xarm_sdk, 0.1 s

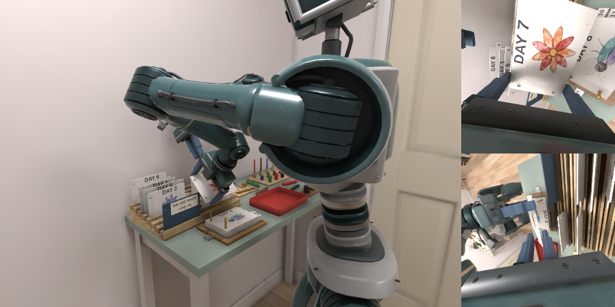R 430 -233 235, -51 24 -83, 75 -36 -56, 17. L 379 -149 148, 60 -31 -74, -66 33 -67, 104. Base. Camera 62 627 452, 27 -93 -23, -96 -28 -1
right.set_servo_cartesian([430.2, -232.6, 235.4, -145.8, 0.1, 64.6])
right.set_gripper_position(131)
left.set_servo_cartesian([379.2, -148.9, 147.9, -137.6, -0.3, -116.6])
left.set_gripper_position(806)
base.move(0.0, 0.0, 0.0)

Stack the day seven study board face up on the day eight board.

right.set_servo_cartesian([463.0, -227.8, 232.4, -153.7, 0.3, 64.6])
left.set_servo_cartesian([356.8, -147.0, 133.0, -151.4, -2.0, -118.1])
left.set_gripper_position(738)
base.move(-0.2, 0.0, 0.0)
